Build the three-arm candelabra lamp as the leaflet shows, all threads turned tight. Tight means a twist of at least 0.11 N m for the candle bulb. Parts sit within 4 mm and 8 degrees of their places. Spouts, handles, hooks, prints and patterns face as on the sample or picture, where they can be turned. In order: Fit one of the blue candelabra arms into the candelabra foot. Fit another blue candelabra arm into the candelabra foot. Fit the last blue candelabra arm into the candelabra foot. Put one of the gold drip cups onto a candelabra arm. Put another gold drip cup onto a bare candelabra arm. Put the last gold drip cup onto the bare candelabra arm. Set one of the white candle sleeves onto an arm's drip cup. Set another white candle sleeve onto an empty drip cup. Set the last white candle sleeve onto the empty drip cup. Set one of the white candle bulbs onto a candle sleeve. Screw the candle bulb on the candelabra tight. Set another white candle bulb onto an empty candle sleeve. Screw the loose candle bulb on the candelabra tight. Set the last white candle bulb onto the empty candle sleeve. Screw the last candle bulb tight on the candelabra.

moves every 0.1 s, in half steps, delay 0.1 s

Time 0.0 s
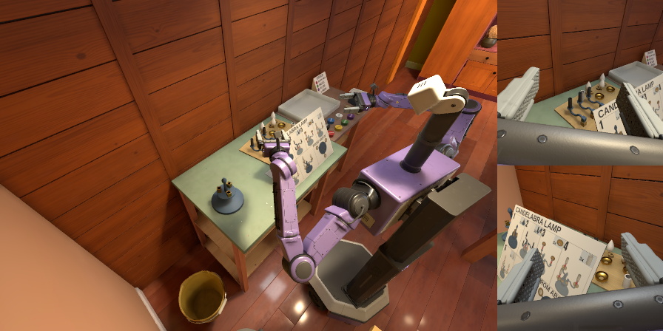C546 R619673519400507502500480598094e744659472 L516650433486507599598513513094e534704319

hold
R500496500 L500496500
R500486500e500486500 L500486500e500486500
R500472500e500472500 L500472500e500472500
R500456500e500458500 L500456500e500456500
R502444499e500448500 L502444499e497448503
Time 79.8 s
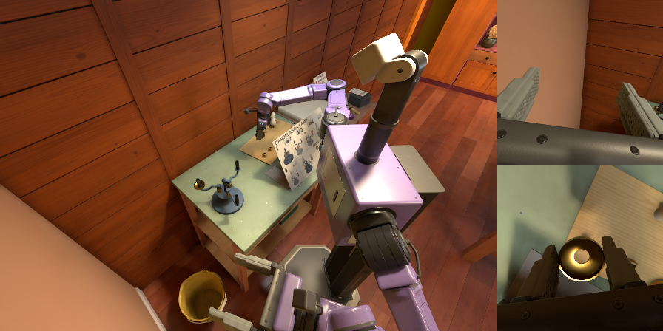C546 R504707494483599501500499600053e596643500 L484615279407507535536513592094e593669239

R453482373498488499500
R454484374500488500500
R455484373499488502500
R458482372499488502500
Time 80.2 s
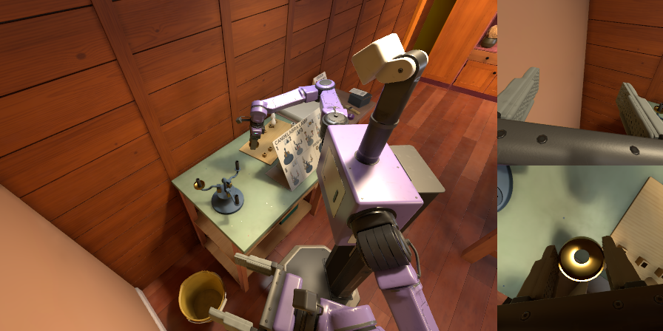C546 R495704468483599500491499600053e581644502 L484615279407507535536513592094e593669239

R459482371499488502500
R462482371500488500500
R464482369500488500500
R466482369498488499500e385504468 Le500502500
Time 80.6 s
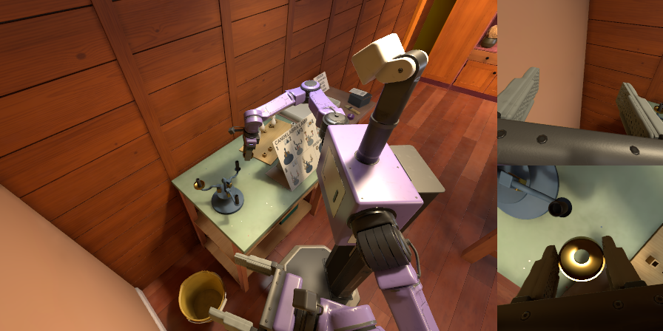C546 R488701448483599499485499599053e561643499 L484615279407507535536513592094e593669239

R468484370497488500500
R469484368497488500500
R472484368499488502500
R475488368500488500500
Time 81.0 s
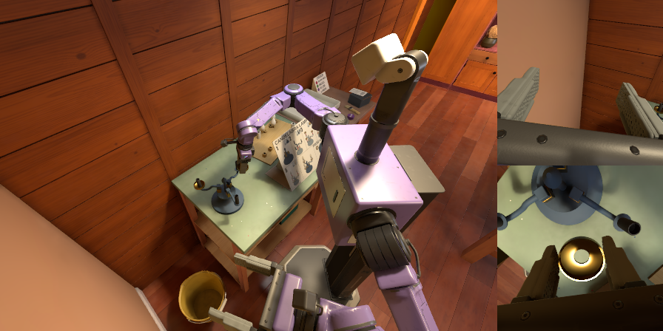C546 R482698424483599497478500597053e540644490 L484615279407507535536513592094e592669239

R475496370500488500500
R478504383499488502500
R483512399499490502500e437510435
R489518430499492502500e457516451
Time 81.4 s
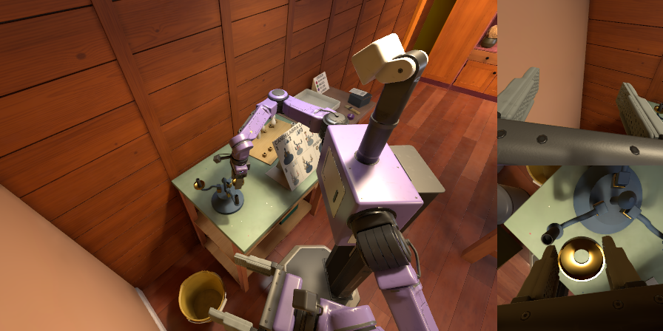C546 R478698401484599496470499596053e524643477 L484615278407507535536513592094e592669239

R495518458
R496512482
hold
hold
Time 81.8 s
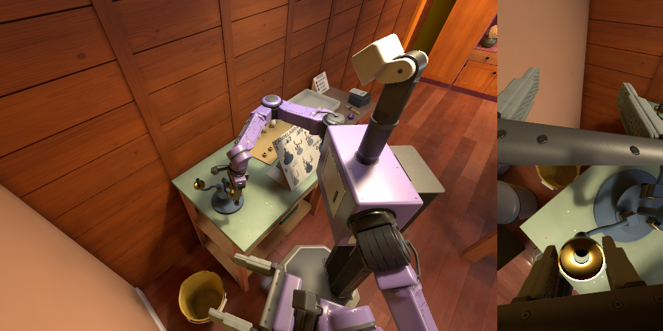C546 R477700393483598495468499595053e521645472 L484615278407507535536513592094e592669239

hold
R499504502
R499508502
R499518502500500497500
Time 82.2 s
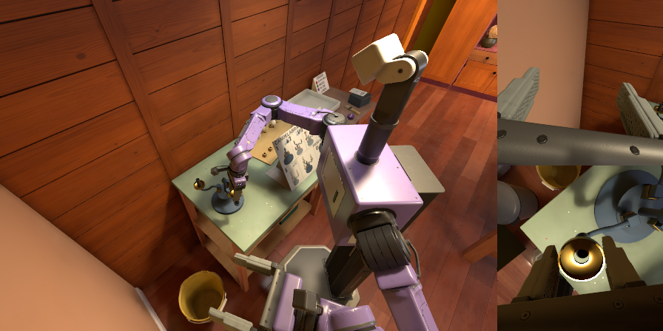C546 R477701393483598495468499595053e521646472 L484615278407507536536513592094e592669239

R499528502
R499542502
R500552500
R502558501
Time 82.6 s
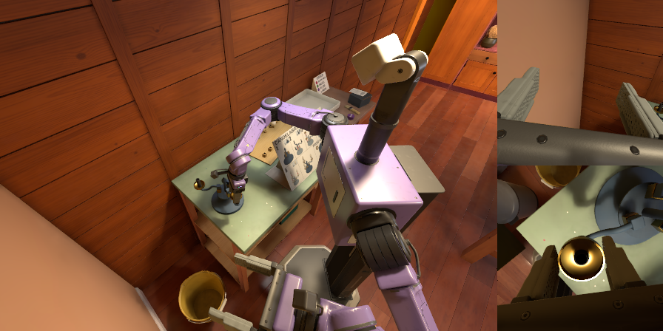C546 R477708394485599495468500595053e521649472 L484615279407507536536513592094e592669239

R500554500
R500542500
R500526500
R500512500
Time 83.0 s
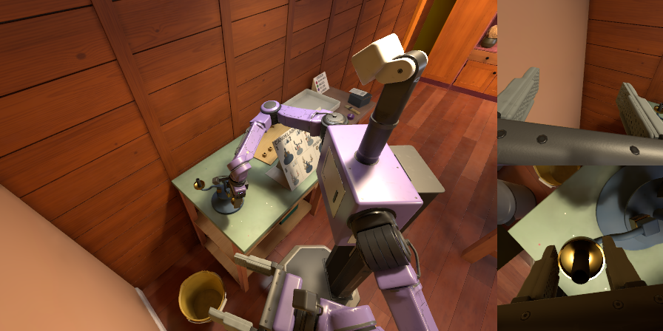C546 R477716394485599495468500595053e521652472 L484615279407507535536513592094e592669239

hold
hold
R502500501500500500514
hold
R500500500
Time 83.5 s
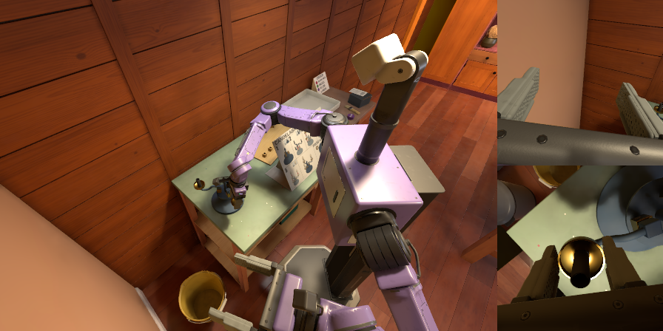C546 R477717394484599495468500595067e521652472 L484615279407507536536513592094e592669239

hold
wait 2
R500494500
R500484503
R502464507500504500500
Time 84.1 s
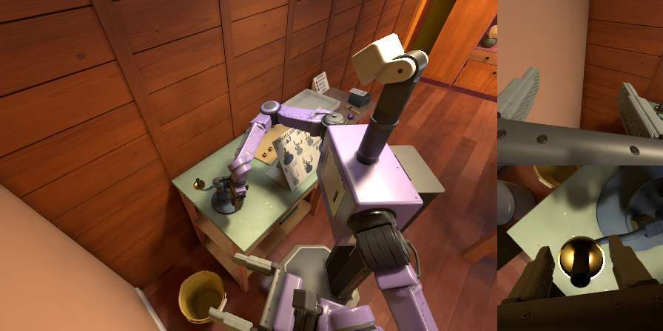C546 R477716394485599495468500595067e521652472 L484615279407507536536513592094e592669239

R504444514498508499500
R510430533497514498500
R516426556497520495500
R524442585495524493500
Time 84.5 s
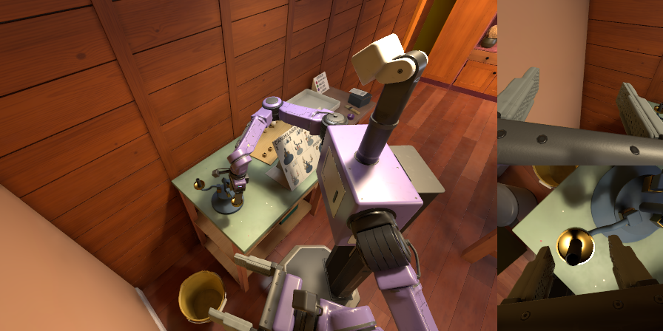C546 R478704399485599495475502597067e524647477 L484615278407507536536513592094e592669239

R531462606493526492500e580490576
R538488619493528492500e596502579
R541506625495528491500
R544520624496528492500
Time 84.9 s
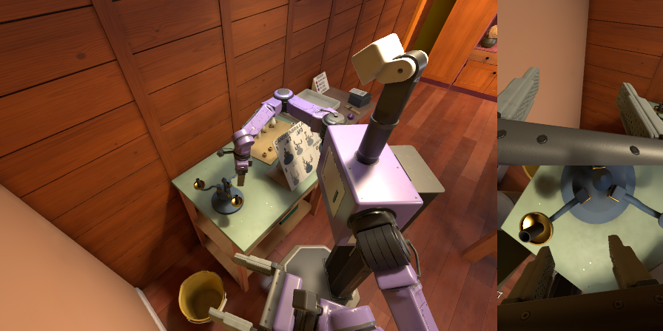C546 R484700419488599493492507599067e541646491 L484615279407507536536513592094e592669239

R547526624496528492500
R548528623496528492500
R551528622496528492500
R554528622496528492500
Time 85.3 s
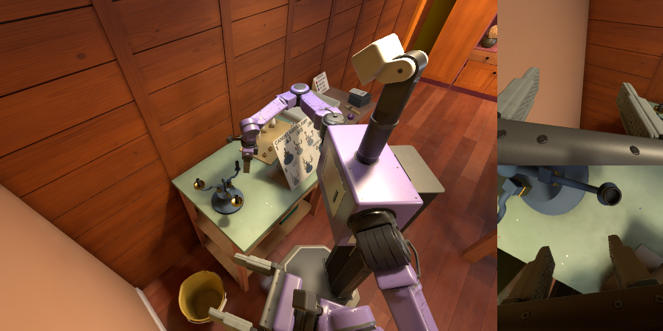C546 R493705441492599491510510599067e562645500 L484615279407507536536513592094e592669239

R555528620496528492500
R556528619497528490500
R558528617497528490500
R560528617499528492500e592484494
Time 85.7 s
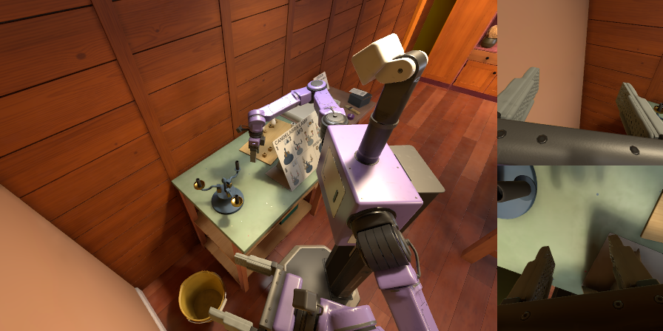C546 R503710463495599490528511595067e582644502 L484615279407507536536513592094e592669239

R565528615499528492500e586480489
R566528613499528492500
R567528612499528492500
R570528612497528490500
